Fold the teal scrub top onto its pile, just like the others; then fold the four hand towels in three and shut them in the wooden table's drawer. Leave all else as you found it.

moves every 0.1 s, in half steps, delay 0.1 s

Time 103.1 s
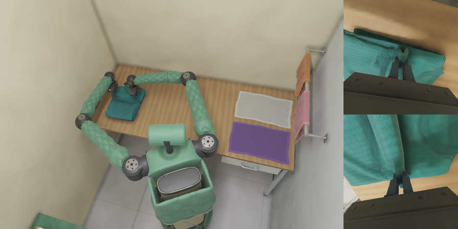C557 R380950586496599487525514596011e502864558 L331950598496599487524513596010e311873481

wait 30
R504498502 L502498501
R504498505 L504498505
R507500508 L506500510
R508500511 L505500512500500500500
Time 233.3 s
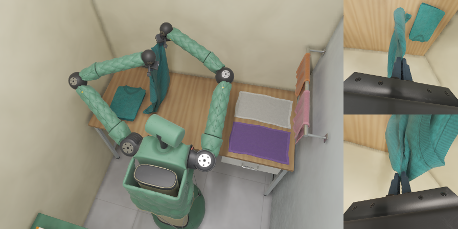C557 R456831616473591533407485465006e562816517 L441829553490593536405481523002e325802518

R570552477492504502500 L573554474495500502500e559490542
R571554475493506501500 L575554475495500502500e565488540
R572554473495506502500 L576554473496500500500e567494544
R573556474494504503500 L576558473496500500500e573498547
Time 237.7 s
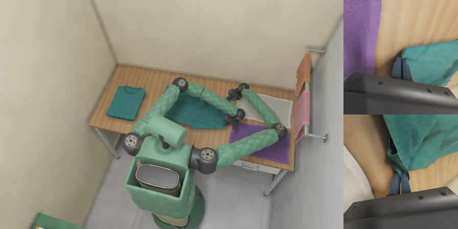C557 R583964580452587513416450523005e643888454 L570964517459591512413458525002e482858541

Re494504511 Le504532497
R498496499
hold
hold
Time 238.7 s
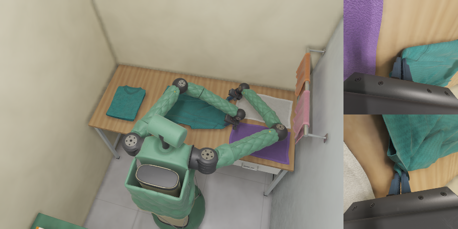C557 R583964581452587513416450523005e643888454 L570964517459591511413458525002e481861542

hold
hold
R498498499
R500498500499500497510 L499500497499500497510
R500500500498500495503 L499504497498500492505
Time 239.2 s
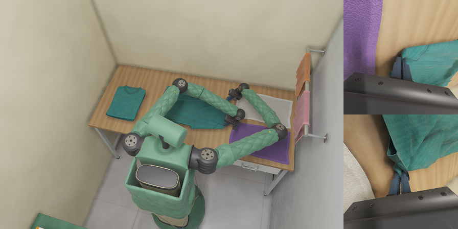C557 R583964581453587513416451523008e643887454 L570964517460591511412459525008e481861542

R501500498498502492505 L501506498497500489500
R503500499496502486500 L503506499496500486497
R504498500496500486511 L504506497495500484512
R504498500496500486500 L506504497495500484500
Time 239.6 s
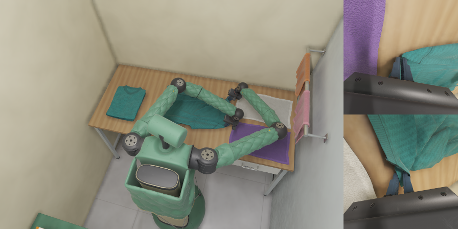C557 R584965581461591511412459525022e643886457 L571967516471595508408470526017e476863545

R507498499496500486508 L509500496496500486513
R508498498494500485500 L510498494496500486500
R510496499495500484500 L511498492496500486500
R509494500496500486500 L514498492497500489500
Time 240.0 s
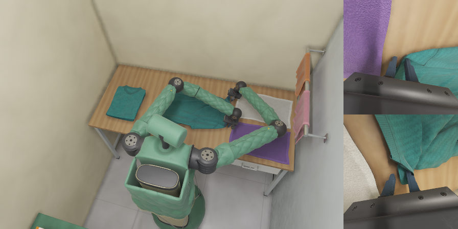C557 R586965581470595508409469526030e642883459 L574967516479598506406478527022e473864547

R510492499497500489504 L517498493498500492500
R512490500498500487500 L519496494498500492500
R512486500498500487500 L517492493498500492500e507512499
R508474498496500486500e490484522 L513484493498500492500e502504496
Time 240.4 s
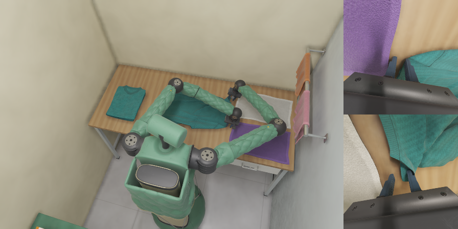C557 R589964582479597507406478526034e641881461 L578967514485599504405485527022e473866547

R506462497496500486500e491478520 L509472496498500492500
R503448499496500486500e490476522 L504458497499500493500
R500452496497500489500e491484520 L500456496498500495500
R501456498498500492500e492484519 L501462498498500495500
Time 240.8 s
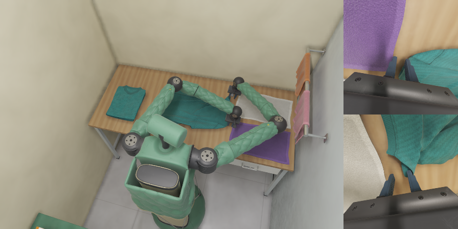C557 R591954581488599504404488527034e641874462 L580958514491600503404490527022e471862548

R501472498 L501476498
R498484499 L499488497
hold
hold
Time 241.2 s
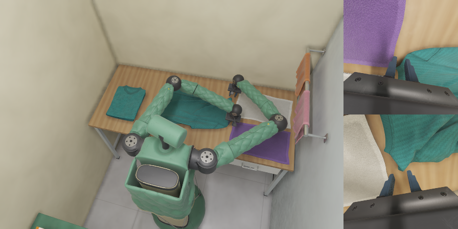C557 R591952581489599503404489527034e641872463 L580957514492600502404491527022e470861549

hold
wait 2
R496492498 L494492499
R496488498499500497500 L492486498
R498478499 L489478499
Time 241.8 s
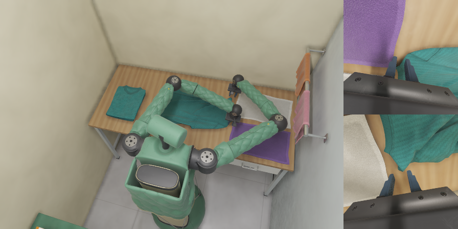C557 R591951581490599503404489527034e641872463 L580956514491600503404491527022e469860549

R497470496499500497500 L484470496499500497503
R497458496499500497500 L477460496
R497450496498500495500 L472452496497500496505
R497442494498500495500 L466442495498500495500e467476514
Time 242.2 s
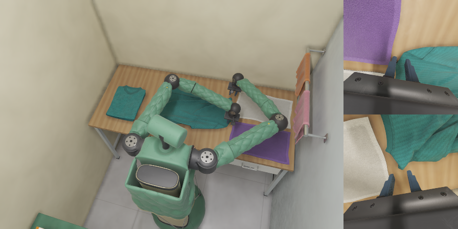C557 R591943581493600502404492527034e641868463 L575948513494600502404493527027e464856551

R496438491498500495500 L461436497498498495500e459470516
R495430488497500494500 L454432497498500495500e454474518
R494428485498500492500 L446430498498500495503e443476521
R493434485498500492500 L439436499498500495500e439472519
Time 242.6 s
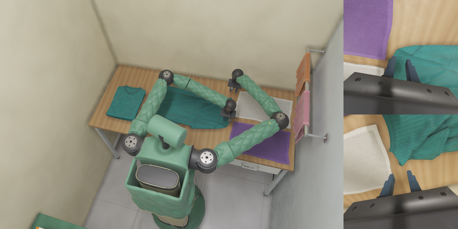C557 R590931579497600501404496527034e641862462 L567936513498600501404497527030e452847555

R491440484 L434442500
R486444479 L431444501498500499500
R485448473 L428448502
R482446470e501480494 L420450504
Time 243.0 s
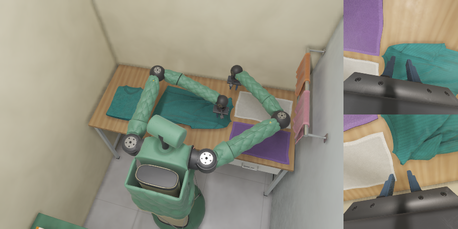C557 R588917574499600500404499527034e642857459 L551922513500600500404500527030e436840559

R478448465 L416452504500500500503
R475448459 L410452506
R474452456 L408456506e414480508
R471454452 L405458507
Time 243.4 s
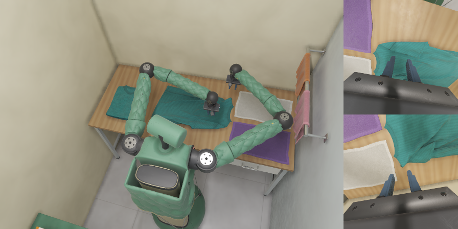C557 R584908567499600501404499527034e644853454 L535914514501600500404501527033e417833560

R469458449 L405460507
R467462448 L405462507
R468464446e503488486 L405464507
R466468445 L405468507
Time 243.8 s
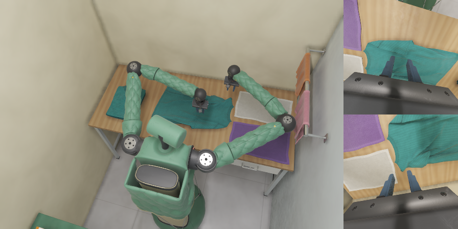C557 R578900556500600501404499527034e646850448 L514905515501600500404501527033e395830560

R464472444 L405472507499500502503e403496490
R464478446 L405474507e401496485
R462484445 L408476506
R462488445 L411480504
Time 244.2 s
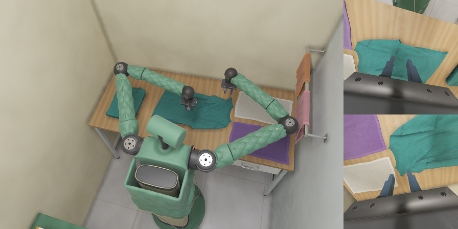C557 R570895543500600501404499527034e647849443 L492899517500600500404500527036e373828556

R461490447 L411482504
R457492445e500496496 L413484505
R454492443e499494497 L413484505
R450490441e498492499 L412484502
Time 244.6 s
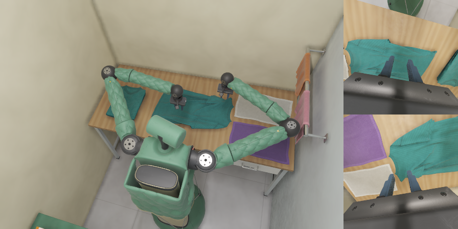C557 R561893531500600500404500527034e648848439 L473896518500600500404500527036e351830549

R449492440 L415484501
R445494438 L414484503e406518455
R443494437 L414486503e408520452
R442494436 L417488502e413524450
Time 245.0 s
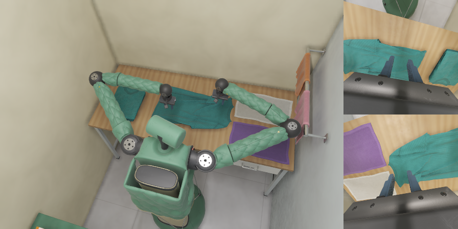C557 R550892517500600501404499527034e648846438 L454893518500600500404500527036e330833538

R441494438 L419490501
R441496441 L424492502
R446496445 L431494501
R454498450e488486521 L442494502
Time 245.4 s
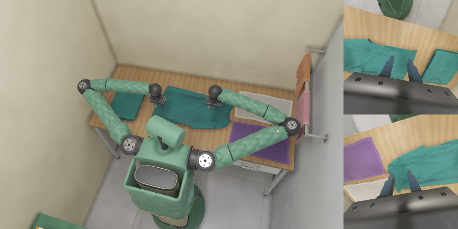C557 R540892506500600501404500527034e647844441 L440892519500600500404500527036e313840526

R462498457 L455494503
R471496466 L474494502
R478498474
R488498484
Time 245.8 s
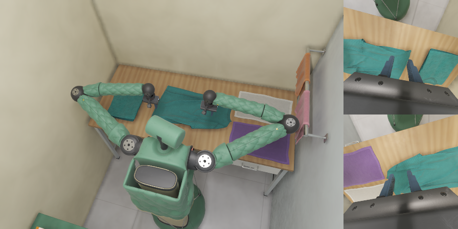C557 R532891497500600500404500527034e646841444 L431891519500600500404500527036e306843520

hold
hold
hold
hold
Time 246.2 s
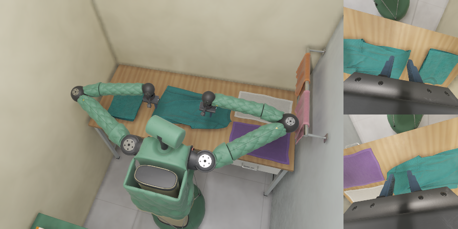C557 R531892496500600500404499527034e646841444 L432891520500600500404500527036e306842520

hold
hold
R502498496 L502498496
hold
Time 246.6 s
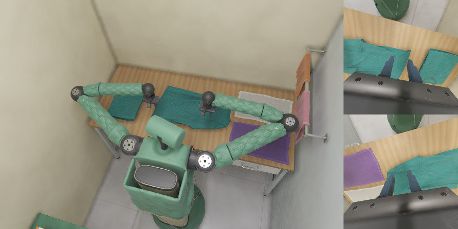C557 R531892496499600500404499527034e646841444 L432891519500600500404500527036e306842521

hold
R499498497
hold
R499498502 L502500501
R502500508500502500500 L501502507500504500500
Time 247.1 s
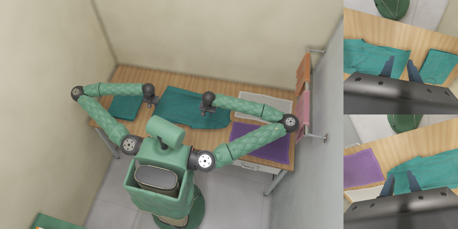C557 R531892497499600500404499527034e646841444 L432892520500600500404500527036e307842521

R507504517500508500500 L502504517500508500500
R509508530500514500500 L504508530500512500500
R513510543501518498500e494504519 L506514544500518500500e508510511
R517514557501524498500e492504523 L505520557500524500500e508514514
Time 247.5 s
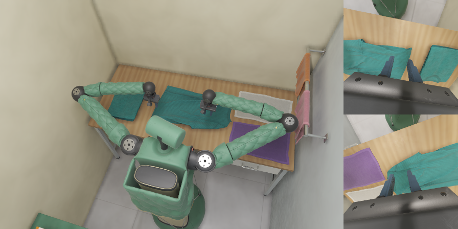C557 R533894505500600500408500538034e645842446 L433894528500600499408500539036e307844522

R517520569500530500500e491508529 L505524569500530500500e509518516
R519524574500532500500e491512534 L507528575503532499500e515518518
R520524577500534500500e486512538 L509530576503534499500
R520526580503534499500e486510538 L509530576500536500500
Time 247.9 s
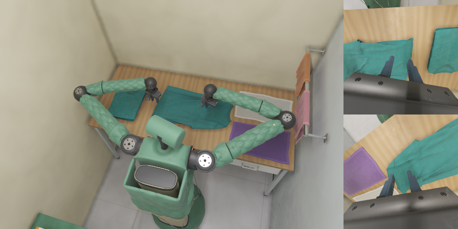C557 R537900522500600499420500560034e643843452 L434901545500600499420500560036e309848525

R519528579503534499500 L509532576500534500500
R518530576502534501500 L510532574503534499500
R517530573500534500500 L511532572503534499500
R517530573501534498500 L512534570502534501500
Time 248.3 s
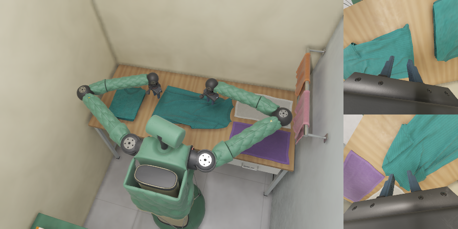C557 R540906537500600499435501576034e640846460 L435908560500600499436501577036e313852529

R513532571503534499500e480510546 L511534568502534501500e533514527
R513532573503536499500e477510547 L511536568501536498500e529514527
R512532570502534501500e476514548 L510534565501534498500e531516526
R511536572502534501500 L512538566503534499500e532520529
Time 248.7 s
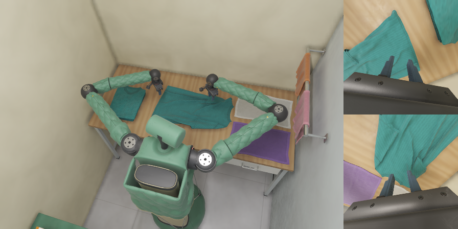C557 R543914554500600499457501590034e636848468 L437916575500600499458501591036e318855534

R512538570501534498500 L513538564502534501500e536522531
R511538568501534498500 L512538561502534501500e540516531
R509540567502534501500 L511540563503534499500
R510542565502534501500 L511540559501534498500
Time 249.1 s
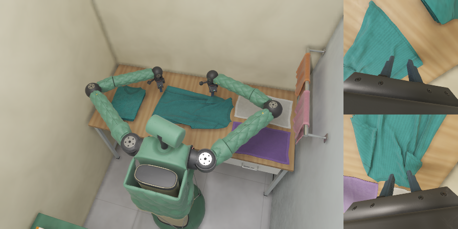C557 R545924571500600499485501599034e630851477 L440927591500600500486500599036e324858539

R510542565503534499500 L511542559500534500500
R510546565503534499500 L511544559502534501500
R508544561502534501500 L511544554502534501500e545518529
R506542556500532500500e465528547 L510540549501530498500
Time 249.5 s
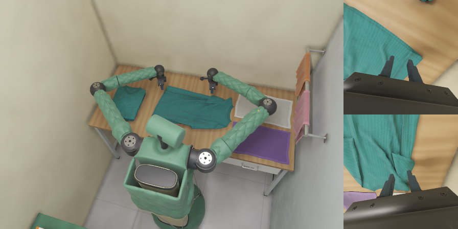C557 R546933584500600500508500600034e624857486 L442936603500600499509501600036e331862544

R506534547501526498500e464518544 L510532540501526498500
R502528538503520499500 L508526532503522499500
R503522524502514501500 L505520521502514501500
R503510515502510501500 L504506514502510501500
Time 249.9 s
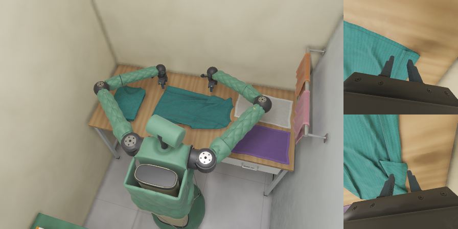C557 R547941594500600500525500597034e620860491 L443943611500600500525500597036e335865547

R503504506 L504502505
L503500499
R501496498500500500500
hold
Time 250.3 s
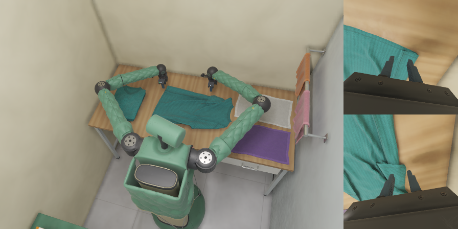C557 R547941594500600500527500596034e619860492 L443944612500600500527500596036e336865548

hold
hold
R502498496
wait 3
R507506499498500499500 L505504498
R511518504496500500500 L507514499
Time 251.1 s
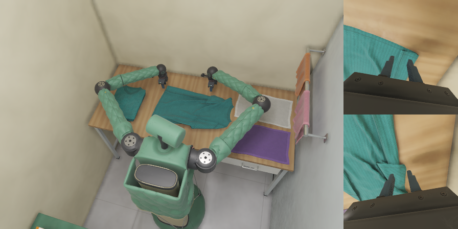C557 R548942595501600499526501596034e619861492 L444944612500600500527500596036e336866548

R519534508492500502500 L512530500
R524544511488500505500 L515540501
R523550508488500505500 L515542501
R519546506488500505500 L512540500
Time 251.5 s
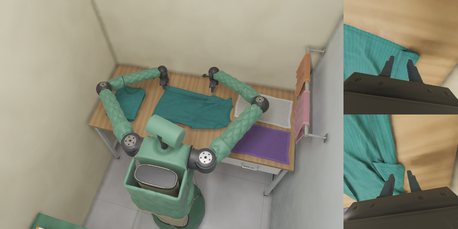C557 R551950597498600492526508596034e617867495 L446952613500600500527500596036e339870550

R512544502486500504500 L508538498
R509538500489500503500 L506532497e526518512
R504536497495500502500 L502530496
R502532496 L501528498
